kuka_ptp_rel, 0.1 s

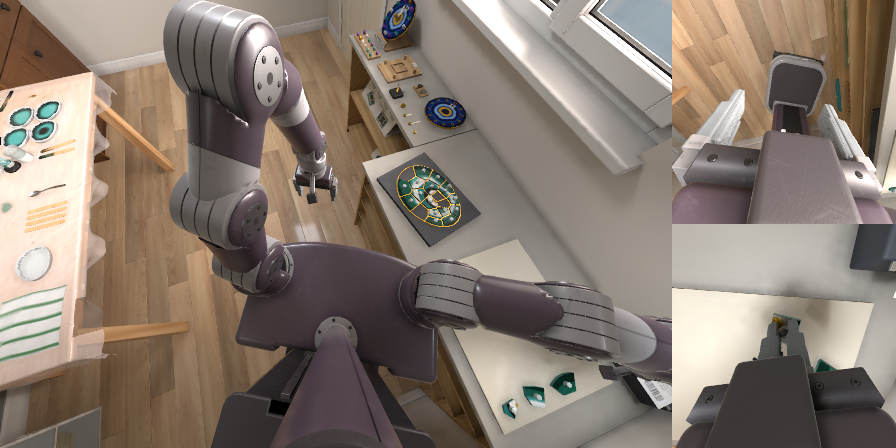R joints 96 68 17 45 16 42 -61, 37 -766 836, 17 -18 -97, -73 -68 0, 12. L joints -13 14 18 129 0 19 13, 325 126 965, 0 0 -100, 0 -100 0, 94. Torso joints 737. Base. Camera -5 7 1586, 36 6 -93, 17 -99 0

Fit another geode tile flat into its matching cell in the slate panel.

R: PTP_REL {A1 -1.56, A2 -4.12, A3 3.04, A4 3.97, A5 1.35, A6 -2.02, A7 -4.43}
R: GRIP(0.0)
L: PTP_REL {A1 -0.03, A2 -0.02, A3 0.00, A4 0.02, A5 -0.02, A6 -0.01, A7 0.05}
